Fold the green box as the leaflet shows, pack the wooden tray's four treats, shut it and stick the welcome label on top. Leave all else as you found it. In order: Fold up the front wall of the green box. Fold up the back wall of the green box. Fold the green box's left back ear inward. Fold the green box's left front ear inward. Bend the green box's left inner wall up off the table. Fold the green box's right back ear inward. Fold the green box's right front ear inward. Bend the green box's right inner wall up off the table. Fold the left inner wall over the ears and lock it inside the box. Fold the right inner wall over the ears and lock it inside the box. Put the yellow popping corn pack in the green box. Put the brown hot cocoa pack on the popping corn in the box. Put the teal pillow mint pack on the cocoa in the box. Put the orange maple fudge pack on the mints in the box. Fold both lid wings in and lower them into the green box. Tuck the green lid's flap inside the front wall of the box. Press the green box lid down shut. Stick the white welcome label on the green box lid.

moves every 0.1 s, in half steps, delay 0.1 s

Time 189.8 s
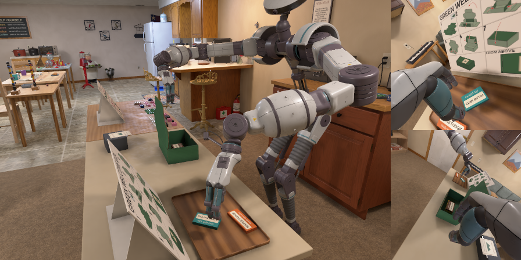C520 R458583625500600500523500403034t522531653i529586654m506586655e507522743 L511622422499600498536502593066t522485653i530399655m506399655e632537468

L456538517
L460536513
L474534510
L492528504
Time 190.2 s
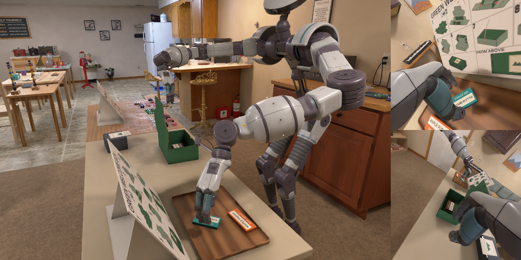C520 R458583625500600500523500403034t522531653i529586654m506586655e507522744 L504630426499600498536502593066t522485653i530399655m506399655e623542470

L502524498
L502524500500502500500
L500526500
L498526500e492504504
